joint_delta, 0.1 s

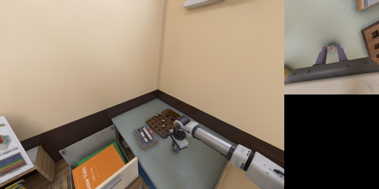R joints 64 93 -98 118 -92 82 -75, 668 -42 827, 0 -1 -100, 78 63 0, 32. Torso joints 610. Base. Camera 255 32 1428, 82 30 -49, 35 -94 0

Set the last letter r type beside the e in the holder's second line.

R500500500500500500500468 B500500500
